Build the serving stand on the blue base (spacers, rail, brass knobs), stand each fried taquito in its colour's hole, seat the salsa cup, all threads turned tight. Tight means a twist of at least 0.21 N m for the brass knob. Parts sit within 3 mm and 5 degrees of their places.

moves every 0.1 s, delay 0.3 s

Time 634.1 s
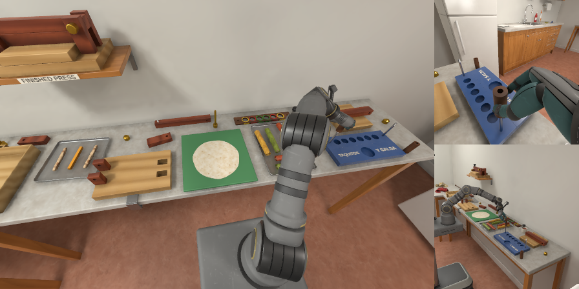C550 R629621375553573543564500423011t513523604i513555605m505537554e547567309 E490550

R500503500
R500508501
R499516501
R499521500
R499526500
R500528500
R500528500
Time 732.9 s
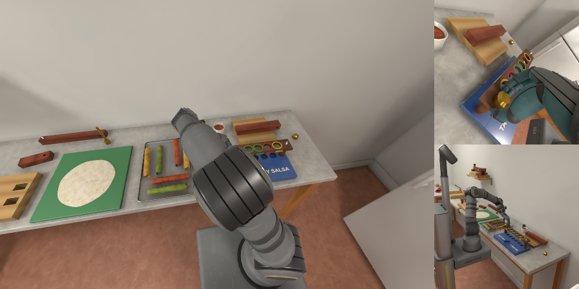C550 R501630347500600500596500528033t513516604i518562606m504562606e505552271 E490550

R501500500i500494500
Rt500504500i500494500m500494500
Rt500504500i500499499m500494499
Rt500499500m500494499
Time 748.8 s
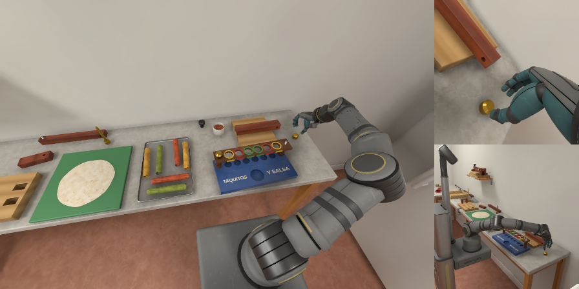C550 R595641389500600500466500594038t513514605i518564606m503565605e584582292 E490550

R500523501
R500524500
R500521500
R500516500
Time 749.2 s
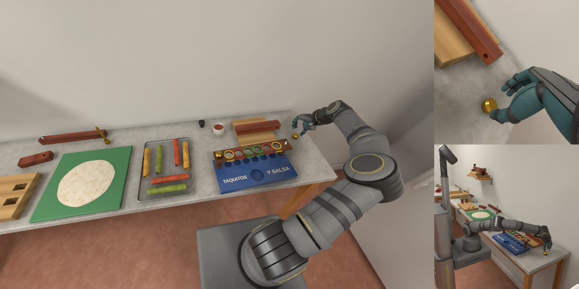C550 R595645389500600500466500594038t513514605i518564606m503565605e585583292 E490550

R500510500
hold
hold
hold
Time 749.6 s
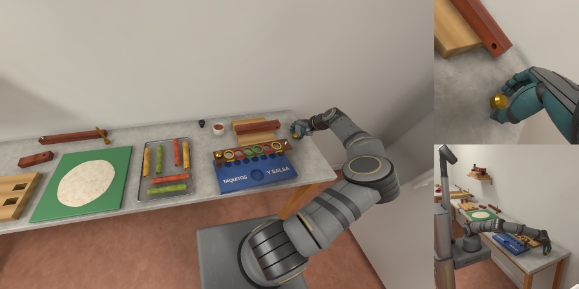C550 R596652389500600500466500594038t513514605i518564606m503565605e586586293 E490550

Rt500507499i500494499m500495500
hold
Rt500506500i500494500m500495500
Rt500504500i500496500m500495500
Ri500496500m500495500
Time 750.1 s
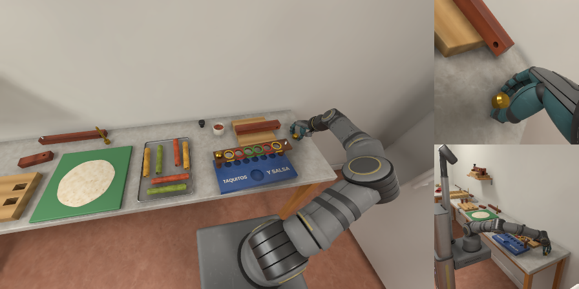C550 R596653389500600500466500594032t513517604i518561605m503562605e586586293 E490550

Rt500501500i500495500m500495500
Rt500499500i499500500m500495500
Rm500497500
Rt501507499i500496499m500500499
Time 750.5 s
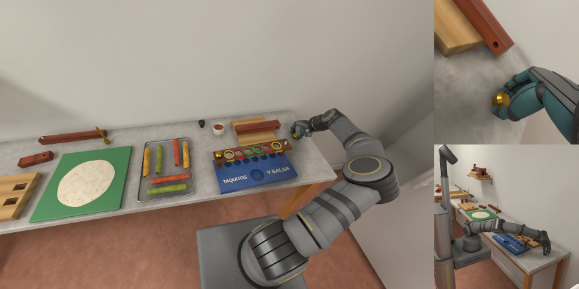C550 R596653389500600500466500594023t513521605i518557605m503556605e586586293 E490550

Rt501513497i500492498m500499499
Rt501510498i500494499
Rt500510497i500494498m500498499
Ri499493498m500497499
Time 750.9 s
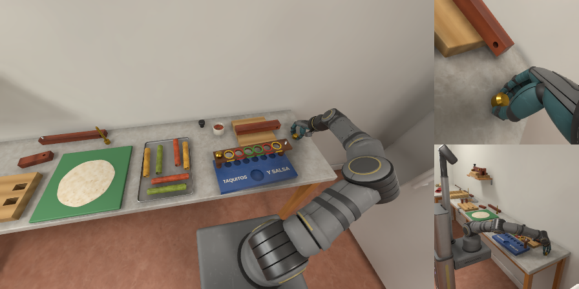C550 R596653389500600500466500594022t513521605i518556605m503554605e586586293 E490550

Rt501511498i499492498
Rt501511498
Ri500491498m500497499
Rt501512497
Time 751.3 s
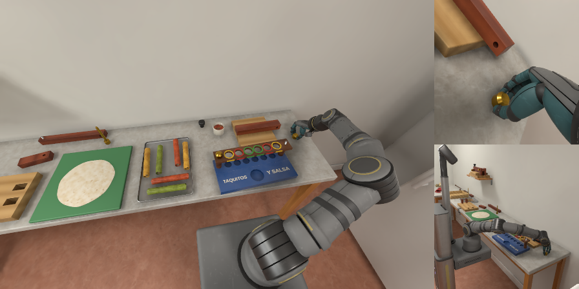C550 R596653389500600500466500594021t512522604i518556605m503554605e586586293 E490550

hold
R499497501m501496499
R499491501t502513497
R498481499500498500500i499491497
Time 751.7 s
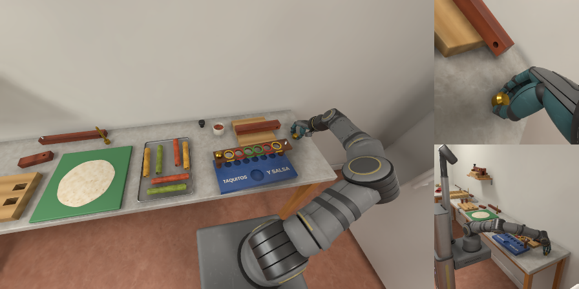C550 R596653389500600500466500594020t512522604i518555605m503554605e586586293 E490550

R497470497500495500500t502514496i499490497
R494462493500491500500
R490460489500485500500t501515496
R487462486500480500500
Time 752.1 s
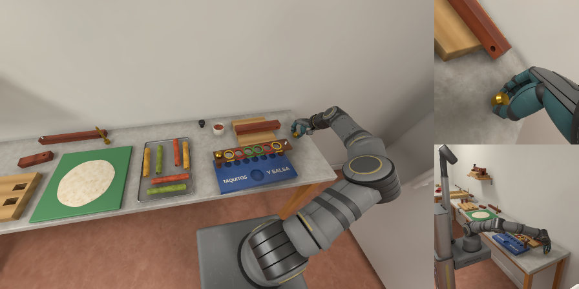C550 R595649389500600500465500594020t513522605i518555605m504554605e585585293 E490550

R486467484500478500500
R486473483500478500500i500489497
R485480483500478500500
R484486483500477501500
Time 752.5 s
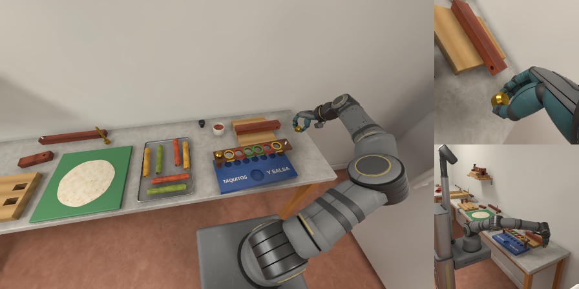C550 R592635385500600500448500585020t513522604i518555605m504554605e585581290 E490550

R485489483499477500500
R485491484499477500500
R485491484500478500500
R485491484500478501500
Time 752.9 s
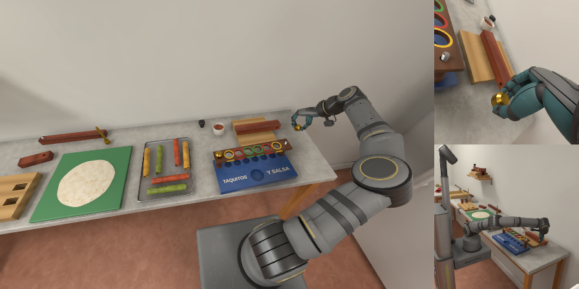C550 R586628379500600501426500568020t513522604i518555605m504554605e585580289 E490550

R485491483500478500500
R485491483499478500500
R485491483499478500500
R485493484499478500500
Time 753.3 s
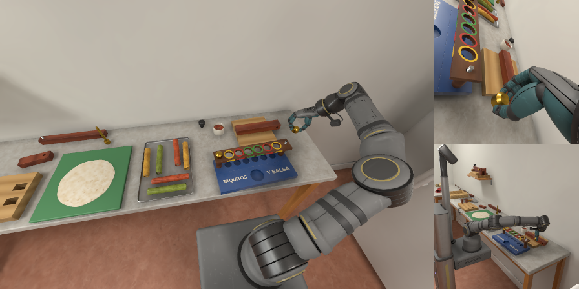C550 R581625373500600501410500545020t513522604i518555605m504554605e585580288 E490550

R485495484500477500500e501503502
R485498484500477500500
R485500483500478501500
R486502485499480500500
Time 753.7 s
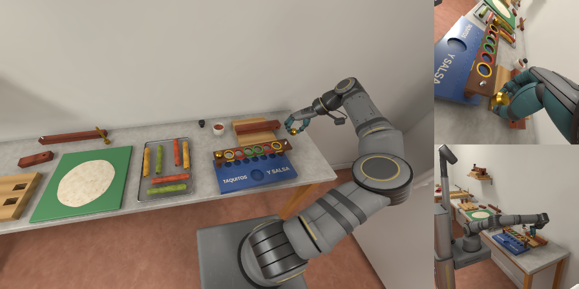C550 R576622367500600500402500518020t513522604i518555605m504554605e584579289 E490550

R488504487499482500500
R492504491500487500500t503515496
hold
hold
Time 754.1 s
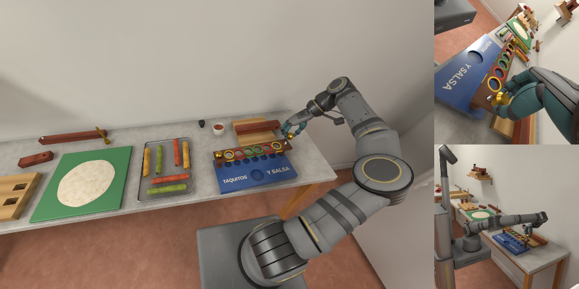C550 R571623361500600500400500491020t513522604i518555606m504554605e585580289 E490550

R499500500
hold
hold
R499502501499500500500
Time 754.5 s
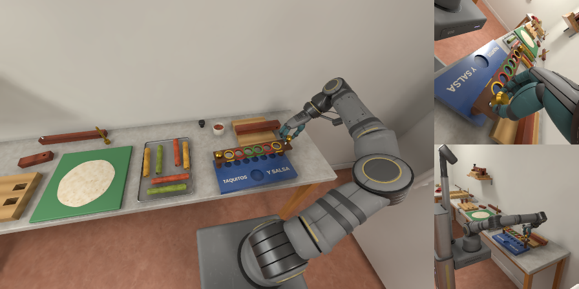C550 R569624359500600501402500483020t514522605i518555606m504554605e585580289 E490550

R499504501
R499507501
R499507501
R499506501
R499504501
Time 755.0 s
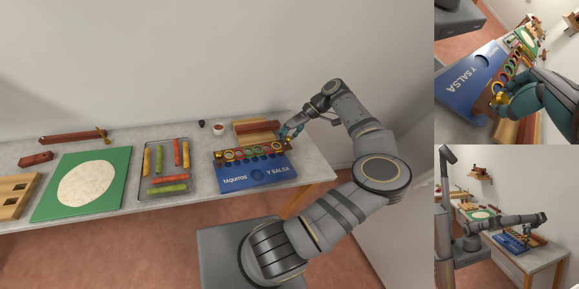C550 R569625359500600500402500483020t514522605i518555606m504554605e585580289 E490550

R500502500
hold
hold
hold
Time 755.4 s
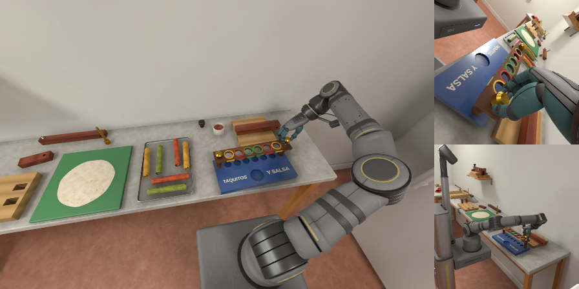C550 R569627359500600500402500483020t514522605i518555606m504554605e585581290 E490550

Rt500515496e497495501
R499500500499500500500e490486503
Re483477505
Re478474506
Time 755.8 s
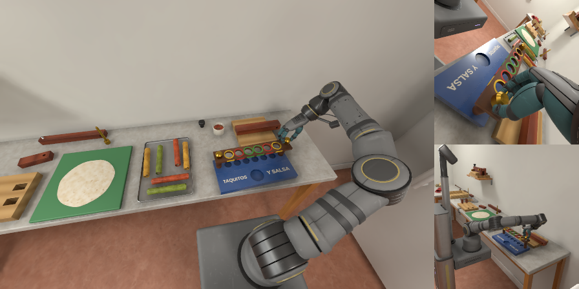C550 R569627359500600500402500483020t514522605i518555606m504554605e585581290 E490550

Re476476507
Re475479508
Re475481509
Re476484509
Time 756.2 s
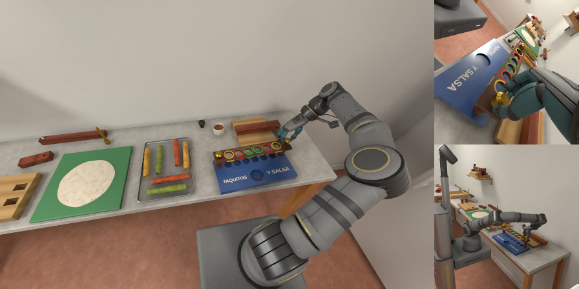C550 R569627359500600499402500483020t513522605i518555605m504554605e580575291 E490550

Re476486510
Re476489511
Re477491511
Re477493511
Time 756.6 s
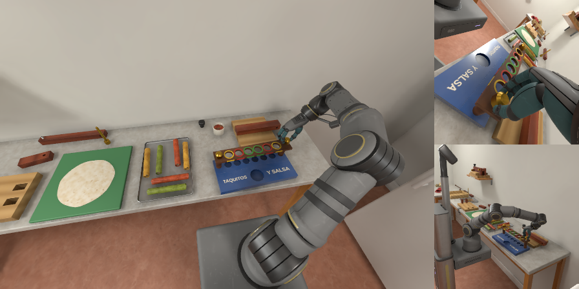C550 R569627359500600499402500483020t513522605i518555605m504554605e571568294 E490550

Re478495512
R500499500500500500500e478497512
Rt503515496e479499512
Re479500512
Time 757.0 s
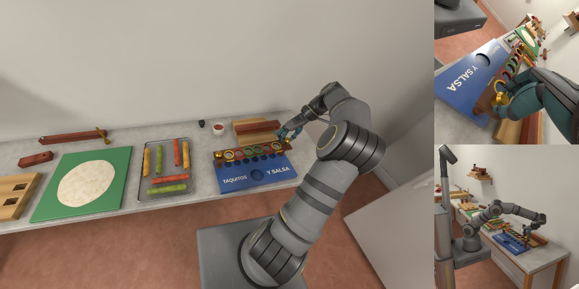C550 R569627359500600499402500483020t513522605i518555605m504554605e563564298 E490550

Re479501513
Re479503513
R500500500e481504512
R500501500e487503508
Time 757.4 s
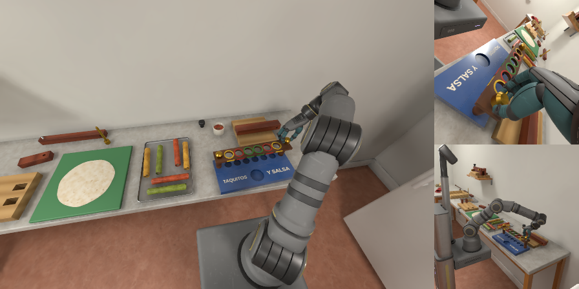C550 R569627359500600499402499483020t514522605i518555605m504553605e555563302 E490550

R500503500
R500504500501500500500
R500504500501503500500
R499502500501513500500
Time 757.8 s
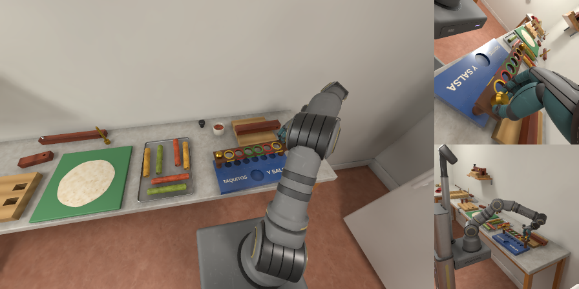C550 R569627359500600499402500482020t514522605i518555605m504553605e549565306 E490550

R499501500500527500500
R499500500500543500500
R499500500500555500500
R499500500500562500500t501516495m500498499
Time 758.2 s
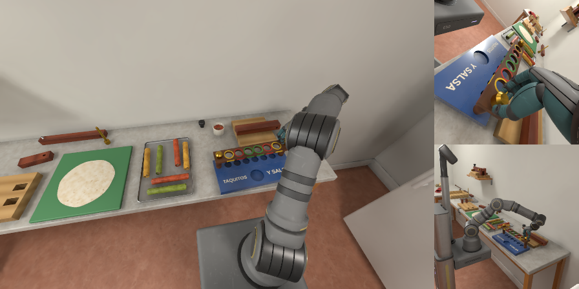C550 R569629359500600500400500491020t514522605i518555605m504553605e548564306 E490550

R499501499499564500500
R499501499499564500500
R499501499500563500500
R499501499500562500500
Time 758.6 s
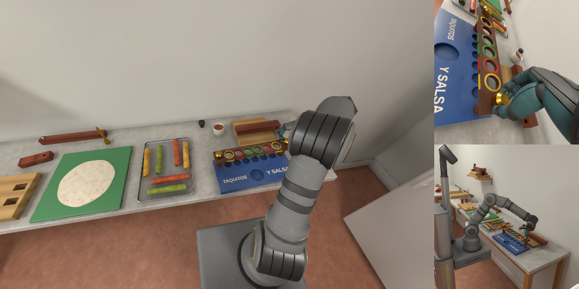C550 R569629359500600500416500555020t513521605i518554605m504553605e544555296 E490550

R499501499500559500500
R499501499500550500500t505515496i498489496m500496499
R498501500500540500500
R498501500500534500500
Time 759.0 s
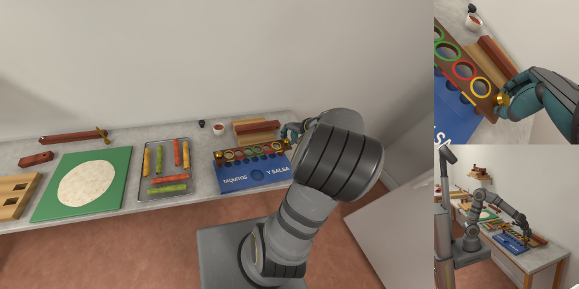C550 R569629359500600499479501598020t511522604i518555605m504555605e538547279 E490550

R498501500500532500500
R498501500500532499500
R499501500500533499500
R499501500500534499500
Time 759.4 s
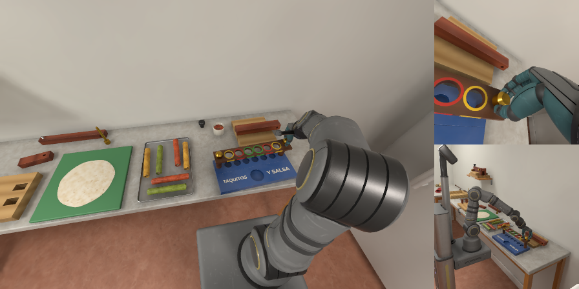C550 R569629359499600500529501596020t512523604i517556605m503555605e537546270 E490550

R499501500500537499500
R499501501500546500500
R499500501500556500500t503512496m500494498
R499500501500562499500
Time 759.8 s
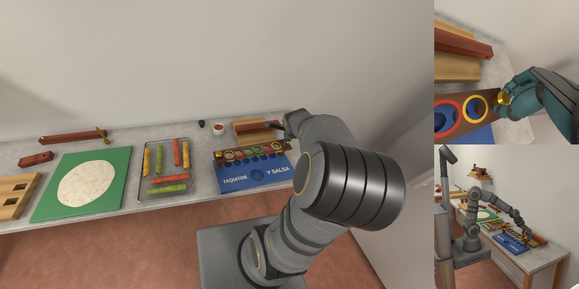C550 R569629359499600500565500576020t513524604i517557605m503555605e536546269 E490550

R498500501499564499500e483515549
R498500501499564499500
R498500501500564500500m501496499
R498500501500564500500
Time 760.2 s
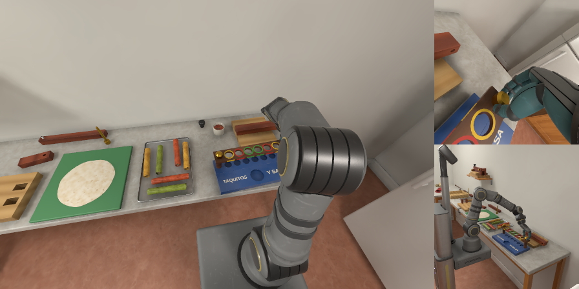C550 R569629359499600501598500519020t514523604i517556605m503554605e533547279 E490550

R498500501500564500500
R498500501499564500500t500513497
R498500502499560500500
R499500501499550500500
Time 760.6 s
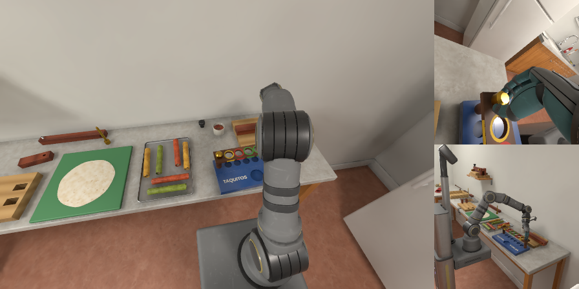C550 R569629359500600501582501443020t515523604i517556605m504554605e528555297 E490550

R499501501500537500500t500509498i500491498m500498499
R499501501500521500500t500502500i500498500m500499500
Rt500499500i500501500m500501500
Rt500499500i500501500m500501500
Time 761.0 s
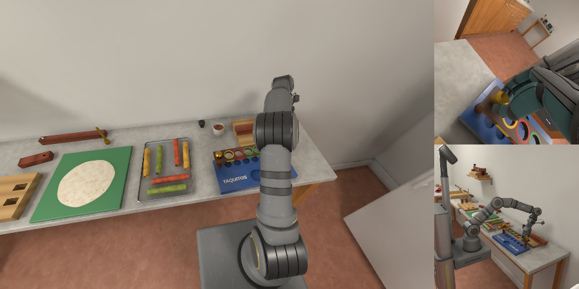C550 R569629359500600500526500403020t515523604i517556605m504554605e531567311 E490550

Rt500498500i500502500m500502500
Rt500497500i499502500m500503500
Rt500496500i500504500m500507500
Rt499496500
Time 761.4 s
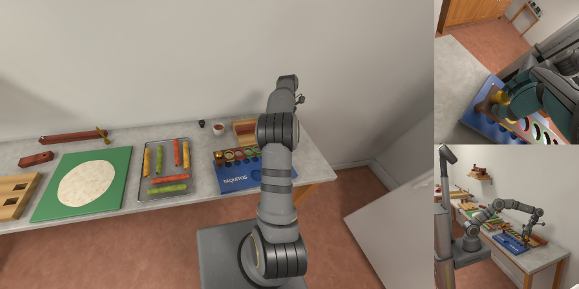C550 R569629359500600500513500401023t515521605i517559606m504555605e534570313 E490550

Ri501501500
Rt499499500
hold
Rt499500500
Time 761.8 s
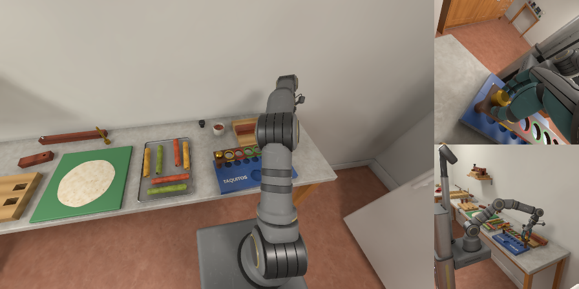C550 R569629359500600500514500401032t514517605i517562606m504561605e534570313 E490550

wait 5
R501500499
hold
hold
hold
R500499500500489500500
R500500500500476500500
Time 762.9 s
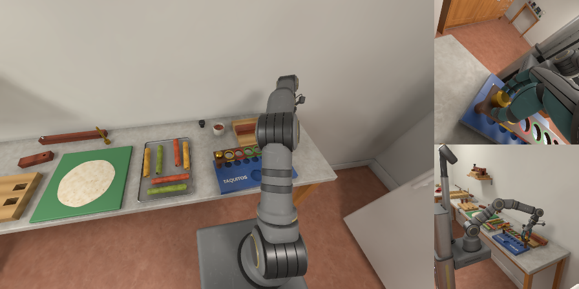C550 R569629359500600500514500401033t513517605i518562606m504562605e534569313 E490550

R500499500500459500500
R501499500500447500500
R501499500500439500500
R501500500500437500500
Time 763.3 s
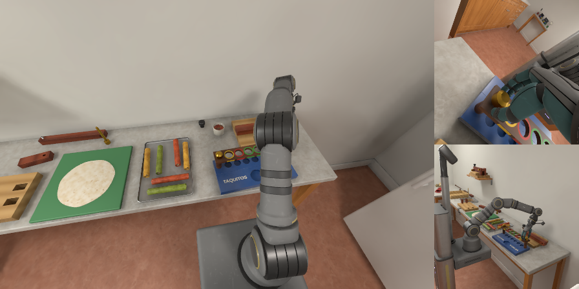C550 R569629359500600500531500405033t513517605i518562606m504562605e532568312 E490550

R500500500500436500500
R500500500500436500500
R500499500500436500500
R500500500500437500500
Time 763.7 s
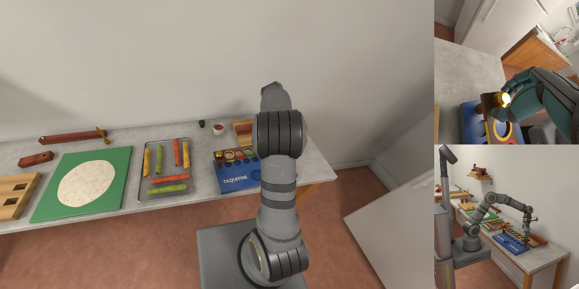C550 R569629359500600500587500451033t513517605i518562606m504562605e528557300 E490550

R500500500500437500500
R500501500500438501500
R500500500500447501500
R501499500501457500500
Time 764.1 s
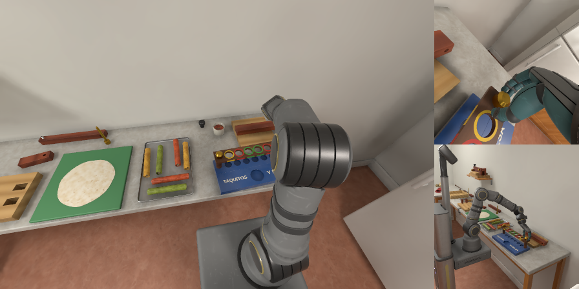C550 R569629359500600500596500529033t513517605i518562606m504562605e531548282 E490550

R501499501501465500500
R501500501500467500500
R501500501500468500500
R501500501500468500500
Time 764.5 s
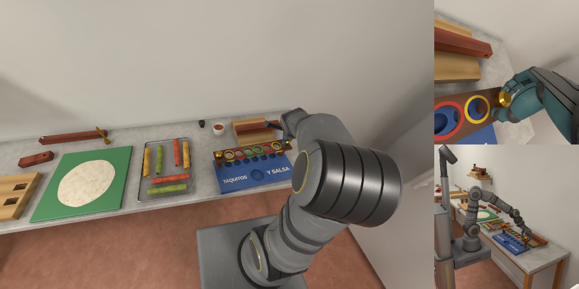C550 R569629359500600500560500580033t513517605i518562606m504562605e536546270 E490550

R500499500500468500500
R500500501500466500500
R499499501501458500500
R500499502501448501500
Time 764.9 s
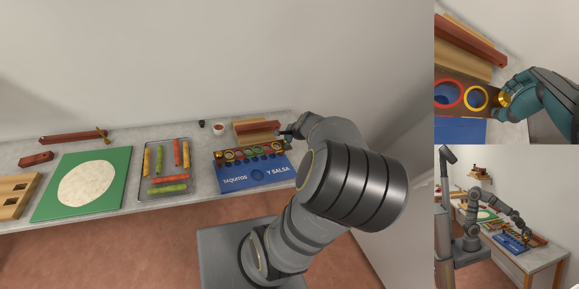C550 R569629359500600499525501597033t513517605i518562606m504562605e537546270 E490550

R500498502501440501500
R500499502501437501500
R500500501501436500500
R500501500500436500500
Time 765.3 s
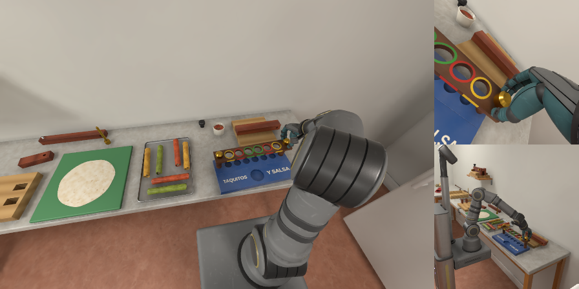C550 R569629359500600499471501596033t513517605i518562606m504562605e538547277 E490550

R500501499500436500500
R500500499499436501500
R500500499500436501500
R500500500500436501500
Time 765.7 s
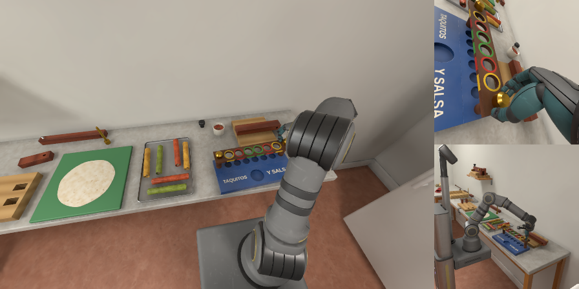C550 R569629359501600500411501546033t513517605i518562606m504562605e543554294 E490550

R500500500500436500500
R500499500499438500500e509521517
R500499500499447500500e509514509
R501499500500459500500e509507503
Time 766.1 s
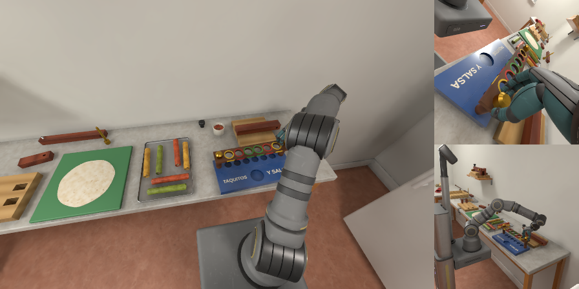C550 R569629359500600500405500468033t513517605i518562606m504562605e548565307 E490550

R501500500500475500500
hold
hold
Rt500502500i500496500m500497500
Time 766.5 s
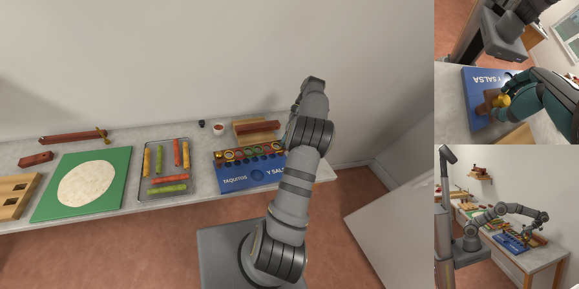C550 R569629358500600500442500418033t513517605i518562606m504562605e551571311 E490550

Rt500505500i500493500m500495500
Ri500493500m500495500
Rt500505500i500493500m500495500
Rt500499500i500497500m500495500
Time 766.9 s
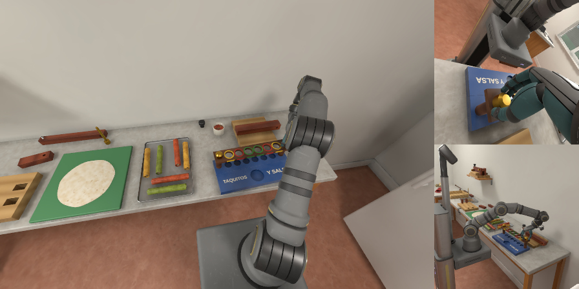C550 R570629358500600499447500415030t513518605i518560606m504561605e552571311 E490550

Ri500498499m500495500
Rt500504499i500494498m500499499
R500500501t500511498i500491498m500499499
Rt501516496i499488497m500497498
Rt501517495i499487496m500495498
R500499500500501500500t501516496
R500499500500510500500
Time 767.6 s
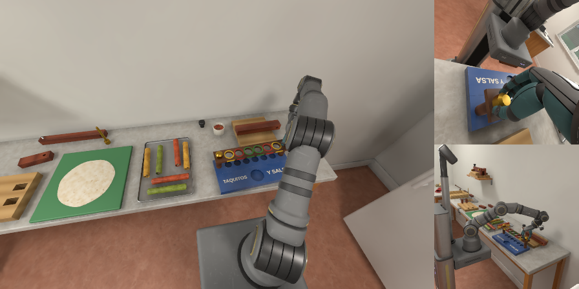C550 R569629359500600499446500416021t513521604i518554606m503555605e551571311 E490550

R500499500501522500500
R500500500501538500500
R500500500500552500500
R500500500500560500500
R500500501500563500500
